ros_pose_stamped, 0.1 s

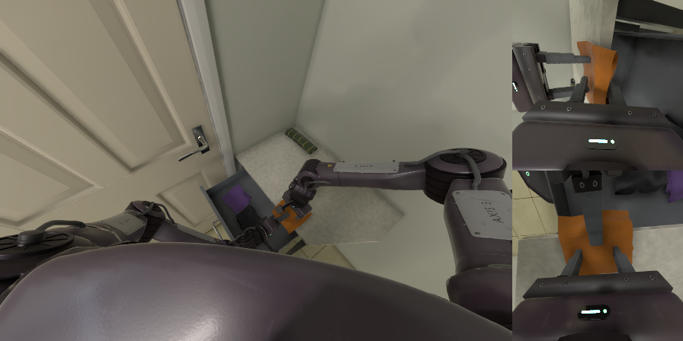R 394 -106 815, 0 0 -100, 71 71 0, 57. L 365 -75 798, 66 -67 -34, -24 24 -94, 37. Base. Head 9 57. Camera 124 10 1531, 53 8 -84, 15 -99 0
right_pose: {position: {x: 0.3943, y: -0.1055, z: 0.8147}, orientation: {x: 0.384, y: 0.923, z: 0.000, w: 0.001}}
right_gripper: {position: 0.0574}
left_pose: {position: {x: 0.3647, y: -0.0753, z: 0.7979}, orientation: {x: -0.313, y: 0.757, z: -0.530, w: 0.218}}
left_gripper: {position: 0.0374}
base: {forward: 0.0000, left: 0.0000, turn_left: 0.000}
head: {pan: 0.152, tilt: 0.998}

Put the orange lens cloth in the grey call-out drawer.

right_pose: {position: {x: 0.3942, y: -0.1059, z: 0.8133}, orientation: {x: 0.384, y: 0.923, z: -0.001, w: 0.000}}
left_pose: {position: {x: 0.3633, y: -0.0739, z: 0.7983}, orientation: {x: -0.313, y: 0.757, z: -0.530, w: 0.218}}
left_gripper: {position: 0.0338}
